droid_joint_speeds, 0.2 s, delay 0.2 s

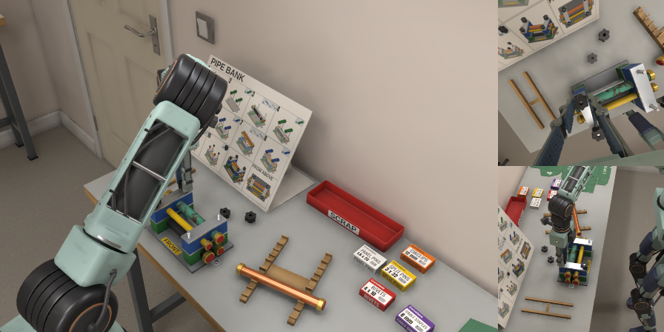R joints -1 50 47 89 -40 59 -103, 502 285 127, 0 0 -100, -31 -95 0, 30. Torso joints 426. Base. Camera -139 -493 974, 59 51 -63, 66 -75 0

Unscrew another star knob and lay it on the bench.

[0.17, 0.19, 0.37, 0.00, -0.34, 0.20, -1.95, 1.00, 0.000, 0.000, 0.000, 0.00]
